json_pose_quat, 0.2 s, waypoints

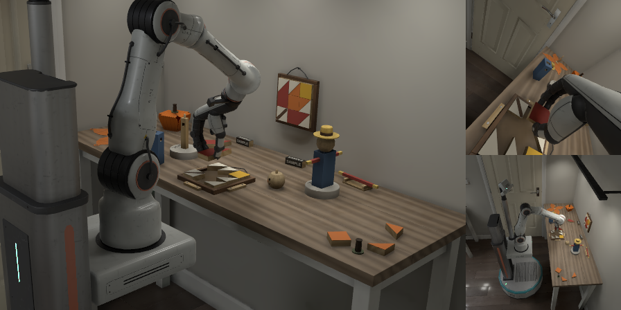R 515 211 891, 6 1 -100, 4 100 2, 45, tips 21 33 177, 33 99 178, 9 99 178, -15 60 80, -31 59 73. Base. Camera -748 -1155 1499, 67 67 -32, 71 -70 3
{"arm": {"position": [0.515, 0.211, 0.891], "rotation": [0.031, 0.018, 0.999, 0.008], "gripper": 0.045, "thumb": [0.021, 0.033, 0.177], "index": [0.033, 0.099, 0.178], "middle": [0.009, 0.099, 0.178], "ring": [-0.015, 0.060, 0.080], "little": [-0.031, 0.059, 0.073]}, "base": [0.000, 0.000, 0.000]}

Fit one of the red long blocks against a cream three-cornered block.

{"arm": {"position": [0.517, 0.226, 0.862], "rotation": [0.005, 0.007, 1.000, 0.001], "gripper": 0.030, "thumb": [0.022, 0.044, 0.175], "index": [0.033, 0.093, 0.177], "middle": [0.009, 0.094, 0.177], "ring": [-0.015, 0.061, 0.080], "little": [-0.030, 0.059, 0.073]}}
